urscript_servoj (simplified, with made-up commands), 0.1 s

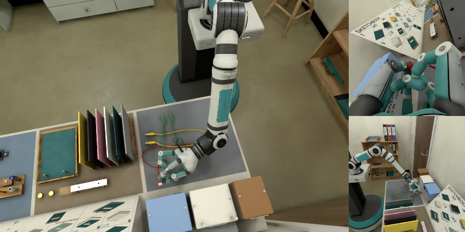R joints 15 55 87 -116 61 -30, 729 -378 101, 38 -91 -15, 0 16 -99, 8, tips 0 -8 147, 26 -8 108, 7 13 148, -7 13 148, 20 6 94. Torso joints 554. Base. Camera 859 -324 927, -40 4 -91, 19 98 -4
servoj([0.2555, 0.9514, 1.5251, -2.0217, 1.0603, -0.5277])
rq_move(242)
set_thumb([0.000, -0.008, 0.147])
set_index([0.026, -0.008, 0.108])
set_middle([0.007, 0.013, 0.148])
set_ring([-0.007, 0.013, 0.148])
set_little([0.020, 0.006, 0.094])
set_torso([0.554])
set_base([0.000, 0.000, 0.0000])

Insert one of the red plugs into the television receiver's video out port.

servoj([0.2498, 0.9838, 1.4848, -2.0641, 1.0438, -0.6176])
rq_move(255)
set_thumb([0.000, 0.011, 0.135])
set_index([0.026, -0.008, 0.109])
set_middle([0.001, 0.000, 0.141])
set_ring([0.000, -0.002, 0.140])
set_little([0.020, 0.006, 0.093])
set_base([0.000, 0.000, 0.0001])
